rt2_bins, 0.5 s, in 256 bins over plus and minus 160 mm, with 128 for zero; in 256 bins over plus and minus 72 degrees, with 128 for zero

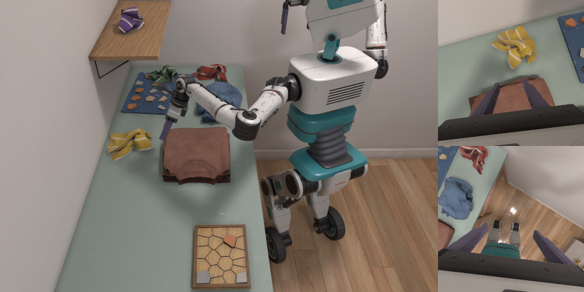R 371 -29 374, 0 0 -100, 0 -100 0, 128. L 176 687 124, 19 36 -91, 88 -48 0, 64. Base. Camera -959 910 1060, 69 -28 -67, -38 -92 0

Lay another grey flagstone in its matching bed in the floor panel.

0 128 128 128 128 128 128 0 128 128 128 128 128 128 127 237 114 104
